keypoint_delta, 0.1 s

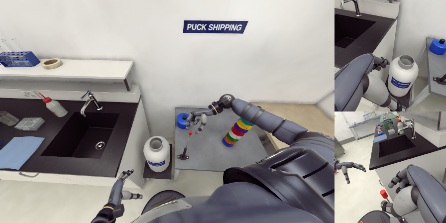R 129 492 307, -37 61 -70, -89 0 46, 20, tips 15 22 124, 15 71 125, 6 43 74, -10 40 66, -22 39 60. L -152 626 91, 55 77 33, 52 0 -85, 96, tips 15 12 123, 21 -106 124, 4 -106 125, -13 -107 122, -28 -104 102. Base. Head -21 49. Camera 1297, 0 75 66, 100 0 0

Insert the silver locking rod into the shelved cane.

R495503490504500498496500502t499499500i500500500m500500500r500500499l500500499 L500500500 B500500500
